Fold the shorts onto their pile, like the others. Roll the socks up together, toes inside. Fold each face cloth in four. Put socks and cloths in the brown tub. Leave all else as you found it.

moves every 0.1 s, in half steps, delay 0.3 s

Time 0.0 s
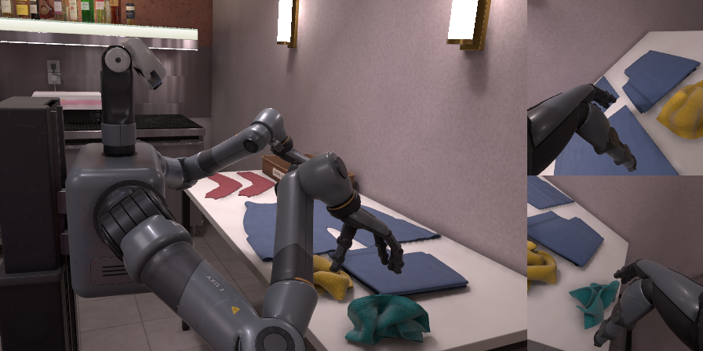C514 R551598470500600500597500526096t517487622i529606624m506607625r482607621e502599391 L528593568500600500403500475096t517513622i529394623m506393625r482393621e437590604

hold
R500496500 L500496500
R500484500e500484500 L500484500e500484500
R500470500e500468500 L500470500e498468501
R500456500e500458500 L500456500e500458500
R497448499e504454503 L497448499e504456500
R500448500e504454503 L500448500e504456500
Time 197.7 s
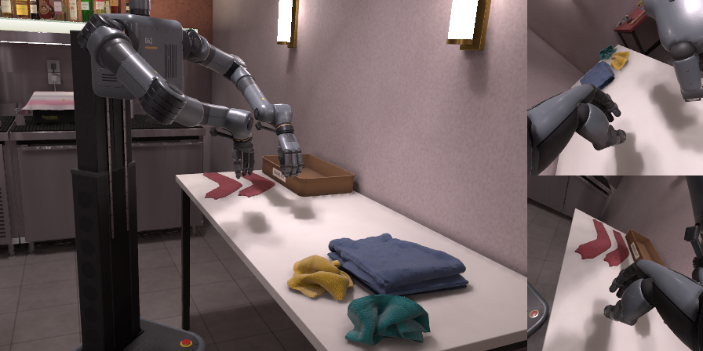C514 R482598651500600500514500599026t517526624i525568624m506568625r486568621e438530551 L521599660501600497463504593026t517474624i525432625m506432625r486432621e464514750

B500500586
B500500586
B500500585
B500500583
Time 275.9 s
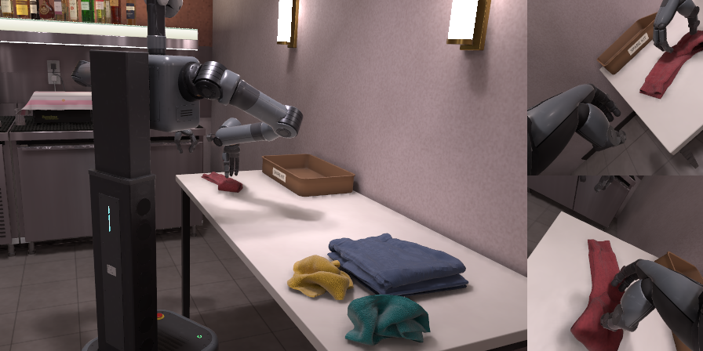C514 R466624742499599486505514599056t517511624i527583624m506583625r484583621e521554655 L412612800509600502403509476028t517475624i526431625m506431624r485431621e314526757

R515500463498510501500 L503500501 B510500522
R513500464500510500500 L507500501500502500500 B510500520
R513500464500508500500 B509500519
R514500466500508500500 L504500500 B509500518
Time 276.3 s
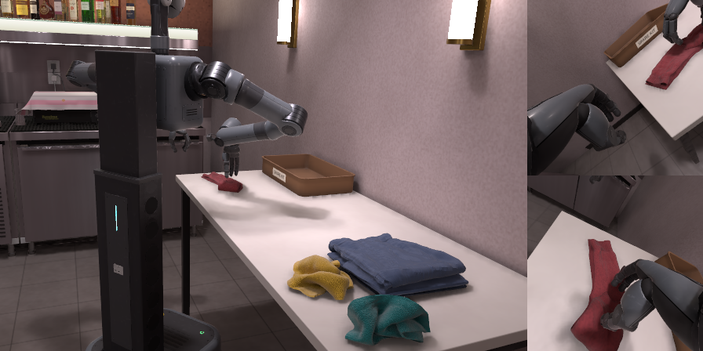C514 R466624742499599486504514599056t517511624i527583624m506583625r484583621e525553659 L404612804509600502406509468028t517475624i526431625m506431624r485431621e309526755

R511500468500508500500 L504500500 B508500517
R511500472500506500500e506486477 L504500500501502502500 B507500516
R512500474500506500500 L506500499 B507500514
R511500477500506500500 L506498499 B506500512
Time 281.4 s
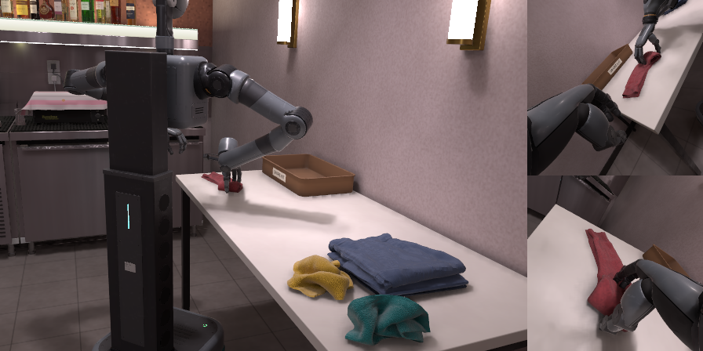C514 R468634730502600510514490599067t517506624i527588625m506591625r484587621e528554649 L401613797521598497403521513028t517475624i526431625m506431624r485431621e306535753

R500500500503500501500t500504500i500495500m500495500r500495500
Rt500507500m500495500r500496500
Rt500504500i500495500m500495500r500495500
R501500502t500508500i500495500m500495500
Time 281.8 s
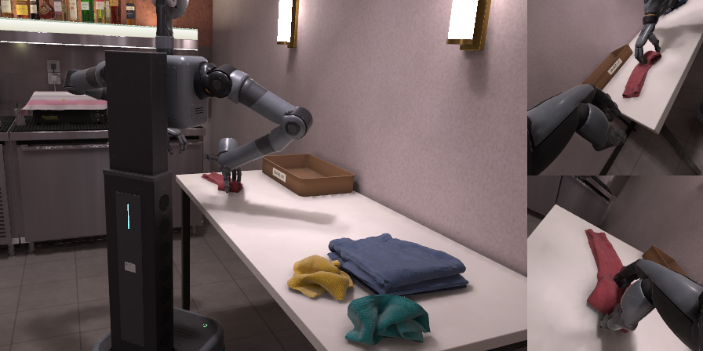C514 R468634730502599511514489598059t517508624i527583625m506585625r484582621e528554648 L401613797521598497403521513028t517475624i526431625m506431624r485431621e306535753

R502500504502500499500t500505500i500495500m500495500r500495500
Rt500503500i500495500m500495500
R501500502502500499500t500504500i499494500m500495500r501494500
R499498503t500505500m500495500
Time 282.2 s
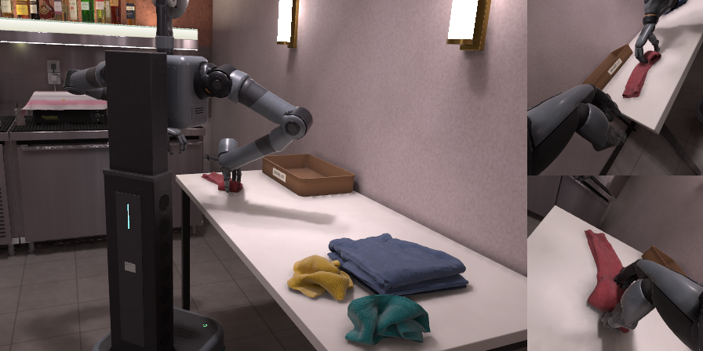C514 R468634730502599511514488598049t517513624i526578625m506580625r485577621e528554648 L401613796521598497403521513028t517475624i526431625m506431624r485431621e306535753

R500498504503500501500i499494500m500494500r500494500e502498508
R500500504t500506500m500495500
R502500504t500506500i500495500m500494500r500495500
R500498504498500501500t500506500m500495500
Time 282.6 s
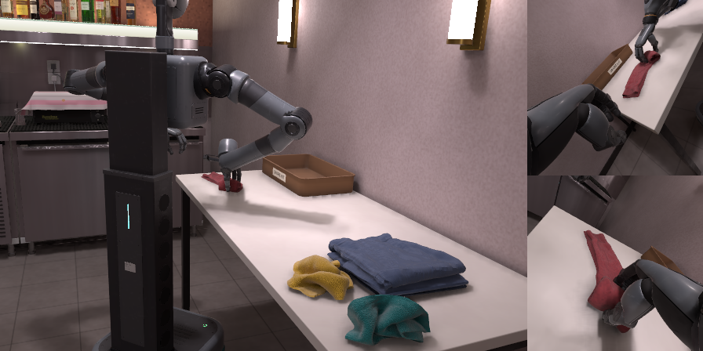C514 R468634731502599513514487598037t517519624i526571625m506573625r485571621e528554648 L401613796521598497403521513028t517475624i526431625m506431624r485431621e306535753

R501498506496498500500t500505498i500496499m500498499r500495500
R502498508491498500500t501511497i499493498m500497499r501494500
R500498509491500500500t501517495i499490497m500495498r501494500
R500498509492502502500t501515496i499491498
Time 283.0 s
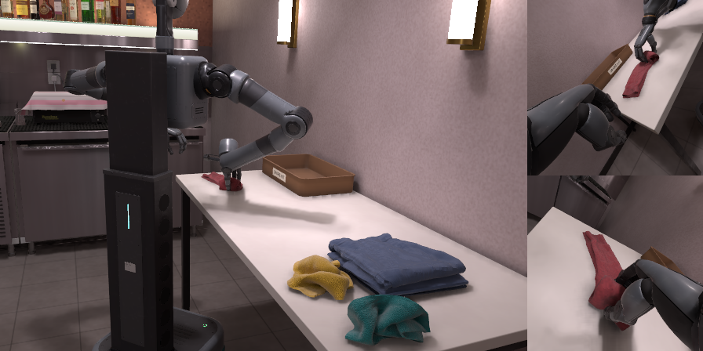C514 R468633732502599513514487598025t517525624i525566625m506567625r486566621e529554649 L401613796521598497403521513028t517475624i526431625m506431624r485431621e306535753

R501498506492500502500
R501498502494500501500
Rt501508498i500495499m500498500r500498499
hold
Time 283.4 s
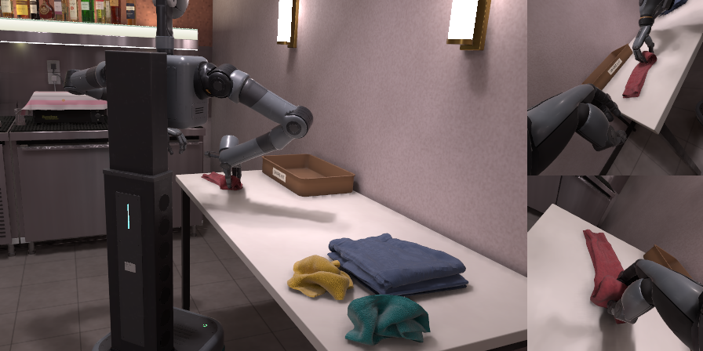C514 R469633734501600506514494599009t517536621i525559623m506563623r486560621e529553652 L401613797521598497403521513028t517475624i526431625m506431624r485431621e306535753

Ri500494499m500497500
Rt501509497i499493498m500497499r500498500
Rt501510497m500496499
Rr500498500
hold
Ri499493498
Rr500499500
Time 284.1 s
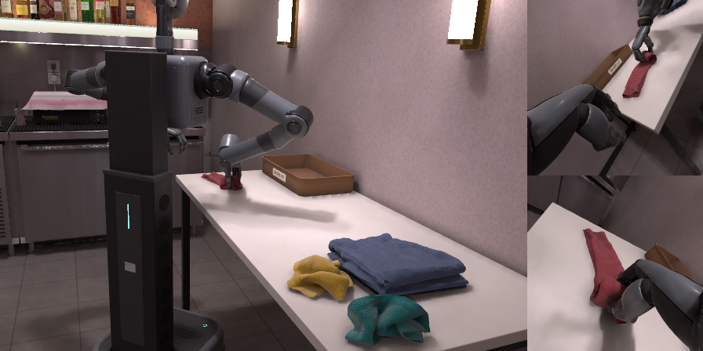C514 R469633734501600504514496599007t517536622i525559624m506560623r487557621e530553653 L401613797521598497403521513028t517475624i526431625m506431624r485431621e306535753

hold
Rt502511497r500499500
R501500502497498499500
R501496506485496501500i499492498r500499500
R501490511473494505500m500496499
R500488513469492505500t501512496i499492497r500499500
R500488513468492503500i499492497r500498500
R500490513467492501500
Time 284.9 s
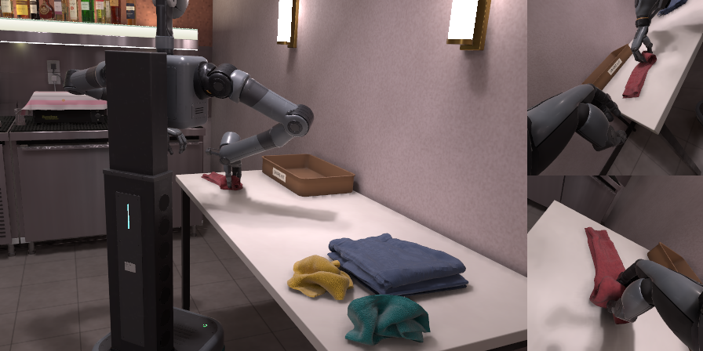C514 R469632734500600497512503599007t517536622i525558624m506560624r487556621e530553655 L401613796521598497403521513028t517475624i526431625m506431624r485431621e306535753

R499492512465492502500
R499492512467492501500
R500494513467490501500e499486565
R500496513467490501500
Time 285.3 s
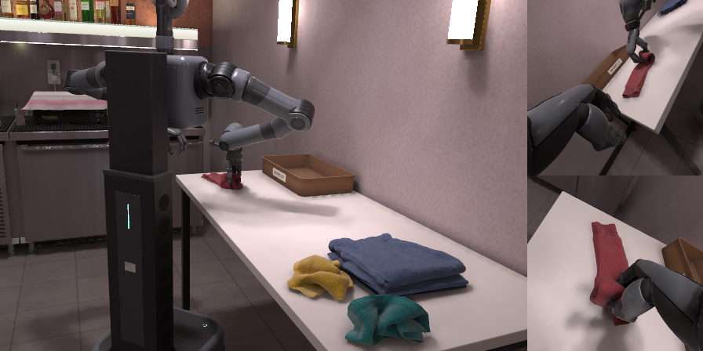C514 R469630737499596473506527596007t517535623i524558624m506559624r487554621e532549666 L401613797521598497403521513028t517475624i526431625m506431624r485431621e306535753

R500496513466490499500
R499496512466492499500m500497499
R499496512469492500500
R498498514468490498500
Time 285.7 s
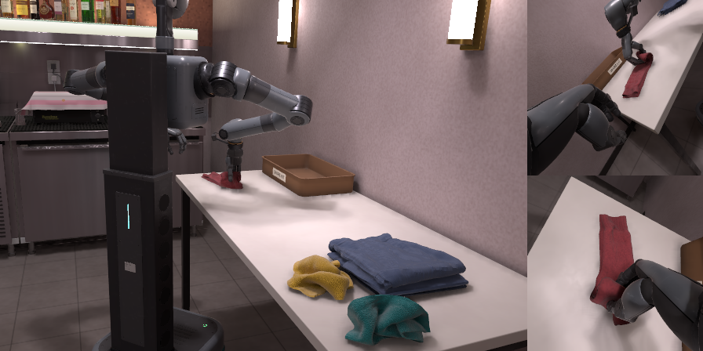C514 R469629738501588453500547588007t517535623i524558624m506559623r487554621e532547680 L401613797521598497403521513028t517475624i526431625m506431624r485431621e306535753

R498502514467490497500
R496502515469488496500
R496502513469488496500
R496502513469490496500
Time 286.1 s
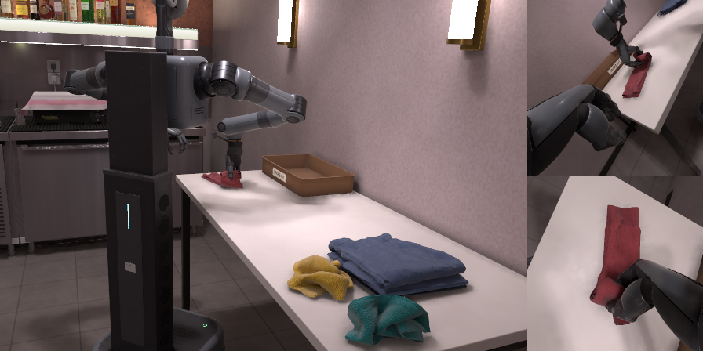C514 R469628741507571430494570571007t517535623i524558624m506559623r487554621e528547692 L401613796521598497403521513028t517475624i526431625m506431624r485431621e306535753

R496504513469490496500
R496504515469488496500
R496504513470490495500
R497502508482494496500
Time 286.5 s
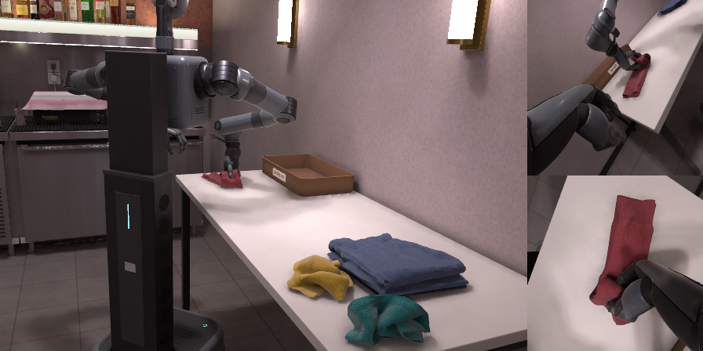C514 R468628743515553416492585552007t517535623i524557624m506559623r487554621e521549705 L401613797521598497403521513028t517475624i526431625m506431624r485431621e306535753

hold
hold
hold
R499500503507498501500
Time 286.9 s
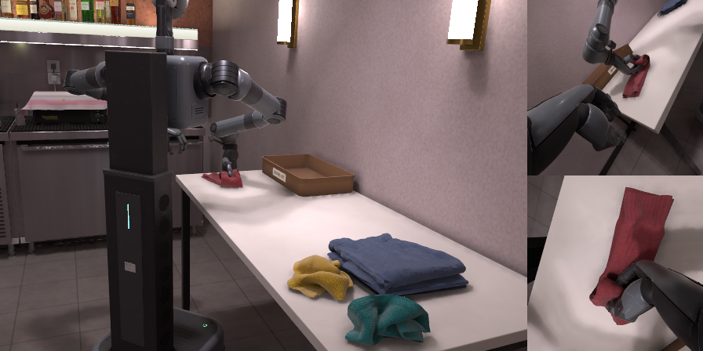C514 R468628745521537409492593536007t517535623i524557624m506559623r487554621e511552714 L401614797521598497403521513028t517475624i526431625m506431624r485431621e306535753

R498502505513498503500
R498502505513498504500t501509497i500495498m500499500r500502500
R498502505516498505500t501501500i500501500m500502501r499506500
R498502505521498505500t500495501i501506501m500505501r499508500e520488486
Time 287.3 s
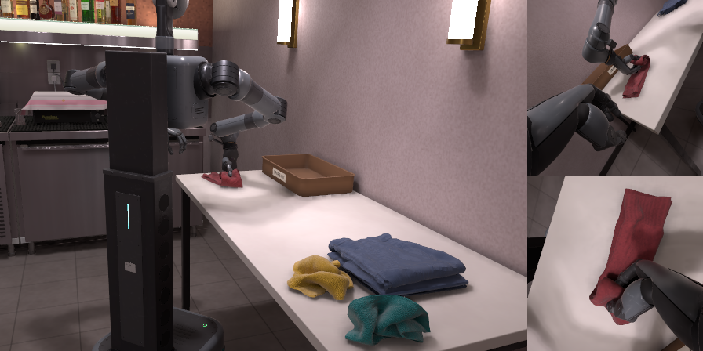C514 R468628745522539410491592538007t517535623i524557624m506559623r487554621e512551714 L401613796521598497403521513028t517475624i526431625m506431624r485431621e306535753

R496500506526498507500r499508500
R496498509531496509500t500492500i501507500m500506500r499507500
R496498509531496509500t500496500i500503500m500502500r500503500
R497498508531496509500t500495500i500504500m500504500r500505500
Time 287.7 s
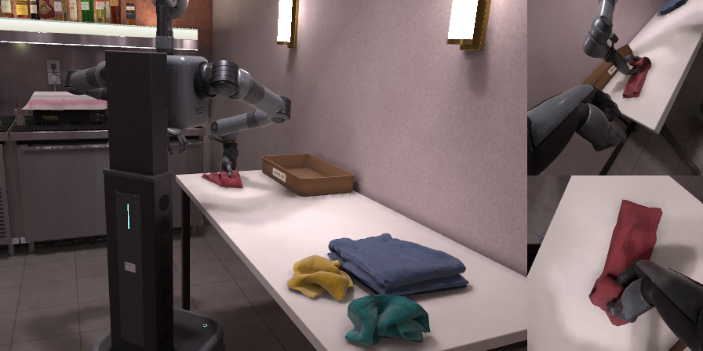C514 R467629747521553418487585551013t517533623i525561625m506562624r486560621e515550711 L401613796521598497403521513028t517475624i526431625m506431624r485431621e306535753

R497498508531498509500t500498500m500502500r500503500
R496498506531498509500t500496500i500504500m500504500r500505500
R496498506531498509500t500498500i500502500m500502500r500502500
R496498506532498511500t500496500i500504500m500505500r500505500
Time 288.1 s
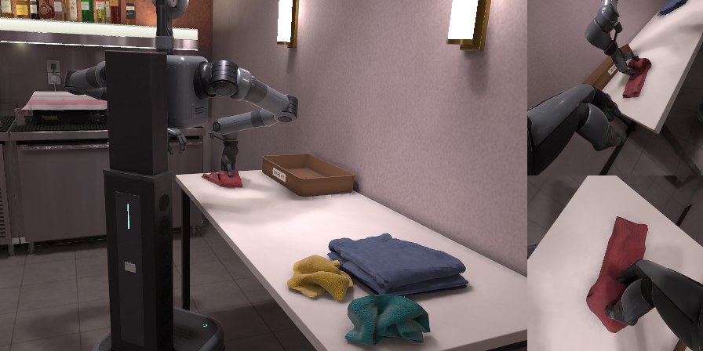C514 R466629750520572434480569569024t517527623i525567625m506566624r486566621e522548704 L401613797521598497403521513028t517475624i526431625m506431624r485431621e306535753

R496498506532496511500t500498500i500502500m500502500r500502500
R496498506530496510500t500495500i500505500m500505500r500505500
R496500506530498510500t500498500i500502500m500502500r500502500
R496500509528498511500t500494500i501506500m500506500r499506500
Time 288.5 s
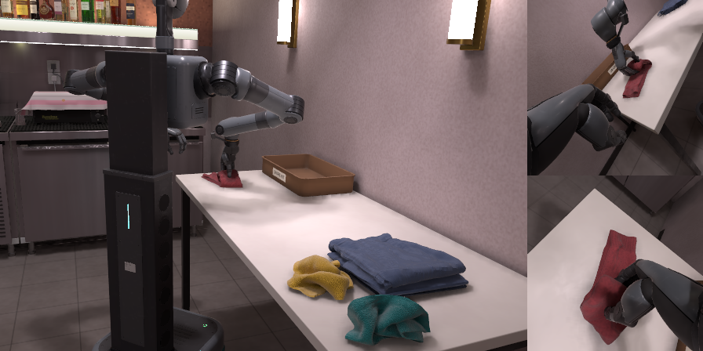C514 R465629752515587453474549583031t517523623i526570625m506571624r485571621e527548695 L401613797521598497403521513028t517475624i526431625m506431624r485431621e306535753

R496502509525496510500t500498500i500502500m500502500r500502500
R496502506524496508500t500493500i501506500m500506500r499506500
R497500504521496507500t500498500i500501500m500501500r500501500
R498492501513498504500t500493500i501506500m500506500r499506500
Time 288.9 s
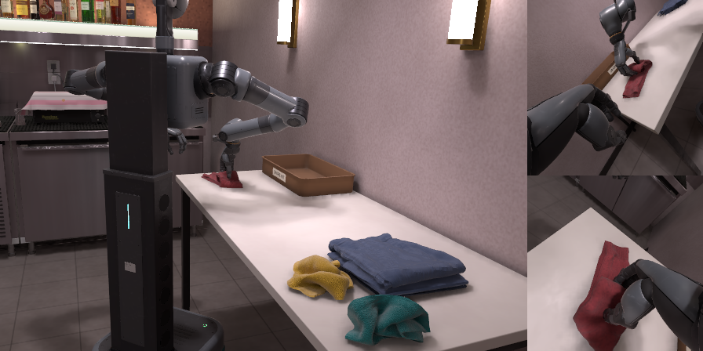C514 R464629755509596473469528591040t517519623i526575625m506575625r485575621e530549686 L401613796521598497403521513028t517475624i526431625m506431624r485431621e306535753

R500482500t500498500i500501500m500501500r500501500
R501470497t500493500i501507500m500507500r499507500
R501462497
R501474497
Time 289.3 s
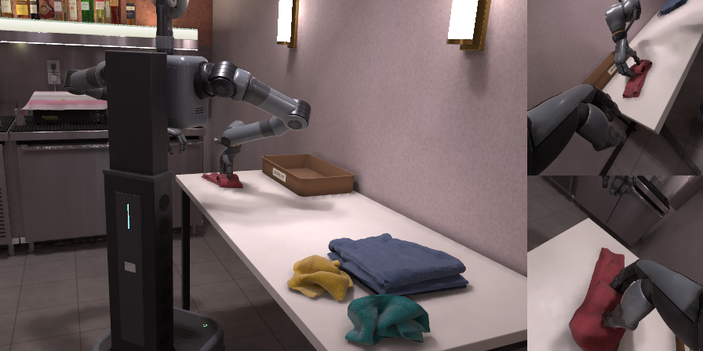C514 R463628756505599486466515593049t516514623i526579625m506580625r484580621e531551679 L401613796521598497403521513028t517475624i526431625m506431624r485431621e306535753

hold
hold
hold
hold
